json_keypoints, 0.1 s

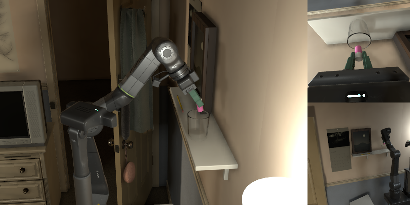R 37 -400 1601, 0 -54 -84, 100 -1 0, 21. Camera -1174 -142 2156, 91 -7 -41, -8 -100 0
{"arm": {"points": [37.4, -335.2, 1701.5, 16.6, -400.2, 1600.8, 57.2, -400.5, 1600.8]}}

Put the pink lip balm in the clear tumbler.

{"arm": {"points": [37.4, -337.5, 1697.3, 27.0, -401.2, 1595.7, 47.0, -401.3, 1595.7]}}
